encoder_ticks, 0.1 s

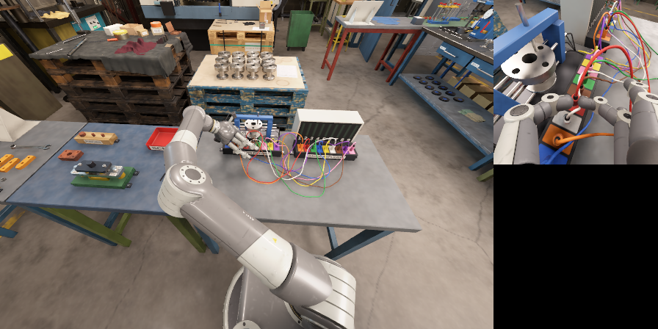R joints -73 68 -64 69 -20 87 157, 655 259 81, 31 -72 -62, -91 -42 4, 7, tips 0 -16 159, 30 94 177, 0 14 162, -30 94 177. Torso joints 673. Base. Camera 16 167 677, 63 9 -77, 14 -99 0
1220,2817,1325,2832,1815,3041,3834,7,0,-16,159,30,94,177,0,14,162,-30,94,177,673,0,0,2048

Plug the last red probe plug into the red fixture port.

1219,2823,1325,2833,1818,3037,3841,0,0,-3,151,30,94,177,0,-8,148,-30,95,176,673,0,0,2048
